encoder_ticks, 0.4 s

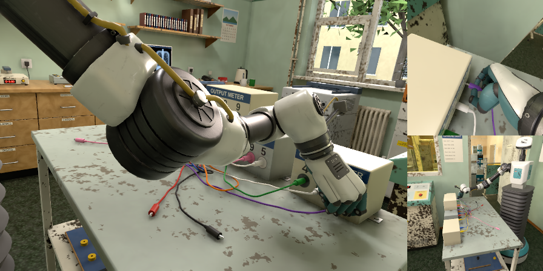R joints 15 43 66 10 -80 125, 403 -670 830, 41 -8 -91, -60 -77 -21, 1, tips 18 35 106, 19 57 108, 7 44 63, -10 42 56, -22 42 51. Torso joints 373. Base. Camera -168 -524 1109, 93 24 -27, 27 -96 8
2223,2536,2797,2159,1138,3474,1,18,35,106,19,57,108,7,44,63,-10,42,56,-22,42,51,373,0,0,2048

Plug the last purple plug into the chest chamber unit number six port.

2246,2530,2774,2146,1142,3464,0,21,57,91,24,35,92,7,45,63,-10,42,56,-22,42,51,373,0,0,2048
